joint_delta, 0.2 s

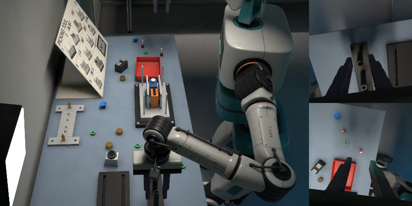R joints 120 67 -93 102 108 -112 -63, 400 -360 231, 0 0 -100, -98 -20 0, 42. L joints 129 102 -117 115 88 -104 -65, 305 495 77, 0 0 -100, 98 19 0, 38. Torso joints 329. Base. Camera 236 1133 981, 9 -75 -65, -99 -14 2

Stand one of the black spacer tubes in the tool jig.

L500500501500500499500462 B500500500
